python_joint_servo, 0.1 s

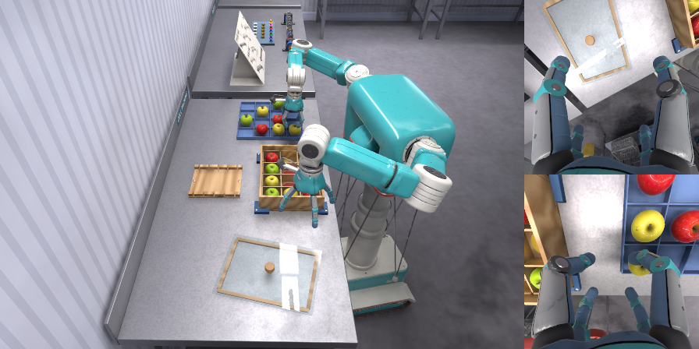R joints 71 76 -53 136 -82 94 43, 331 -263 119, 3 0 -100, -84 -54 -2, 61, tips 0 -37 123, 37 0 123, 0 37 123, -37 0 123. L joints 109 79 -82 85 -67 105 -59, 467 386 296, 0 0 -100, 0 -100 0, 126, tips 0 73 123, 73 0 123, 0 -73 123, -73 0 123. Torso joints 393. Base. Camera 730 1081 1067, -14 -73 -67, -98 20 0
right.servo_j([1.237, 1.325, -0.927, 2.369, -1.428, 1.632, 0.752])
right.gripper.move(0.061)
right.move_thumb(0.000, -0.037, 0.123)
right.move_index(0.037, 0.000, 0.123)
right.move_middle(0.000, 0.037, 0.123)
right.move_ring(-0.037, 0.000, 0.123)
left.servo_j([1.910, 1.378, -1.432, 1.485, -1.176, 1.833, -1.021])
left.gripper.move(0.126)
left.move_thumb(0.000, 0.073, 0.123)
left.move_index(0.073, 0.000, 0.123)
left.move_middle(0.000, -0.073, 0.123)
left.move_ring(-0.073, 0.000, 0.123)
torso.move(0.393)
base.move(0.000, 0.000, 0.000)

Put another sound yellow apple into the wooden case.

right.servo_j([1.116, 1.535, -0.877, 2.456, -1.401, 1.546, 0.626])
right.move_thumb(0.000, -0.036, 0.123)
right.move_index(0.038, 0.000, 0.123)
left.servo_j([1.910, 1.379, -1.432, 1.485, -1.177, 1.833, -1.022])
